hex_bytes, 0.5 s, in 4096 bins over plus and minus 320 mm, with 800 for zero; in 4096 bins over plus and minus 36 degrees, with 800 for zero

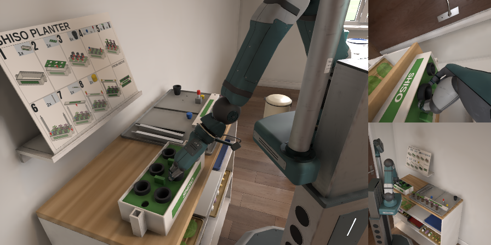R -39 492 546, -40 86 31, -62 0 -78, 26, tips 15 18 124, 15 74 125, 6 44 63. Base. Camera 1438, -2 51 86, 100 4 0

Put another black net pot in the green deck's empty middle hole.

80B80180F800800800B117FD7A780B7F885A80B800800800800800800
